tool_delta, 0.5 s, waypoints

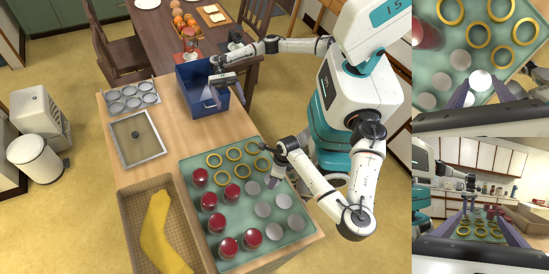R 118 884 800, 25 8 -96, -97 0 -25, 104. L 284 1017 494, 0 100 0, 34 0 94, 65. Base. Camera 1068, 0 82 57, 100 0 0

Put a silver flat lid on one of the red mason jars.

L596417434500500413494 B500500500
